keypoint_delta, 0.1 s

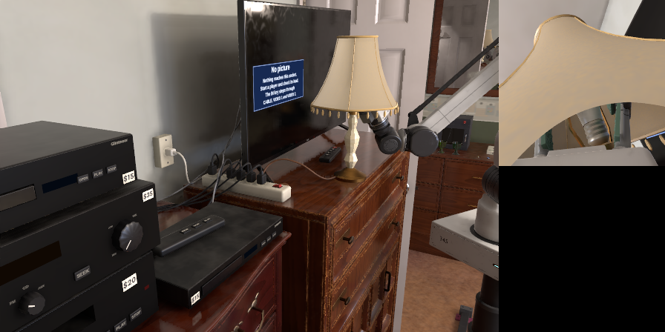R 318 131 1285, -52 -84 -16, -60 22 77, 57. Base. Camera 1693, -1 30 95, 100 2 0

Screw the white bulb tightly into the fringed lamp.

R504500472466501544523499562 B500500500
